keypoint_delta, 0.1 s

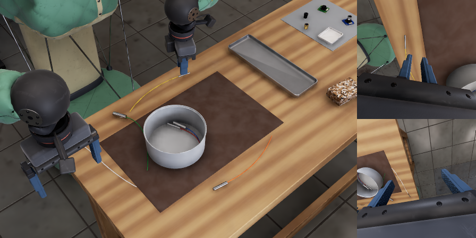R -222 693 462, 0 100 0, -77 0 -63, 110. L -6 849 924, -1 100 4, 24 4 -97, 22. Camera 922, -2 76 65, 100 2 0

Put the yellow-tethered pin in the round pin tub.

R500501500499499500499499500 L504528540509499489493502493
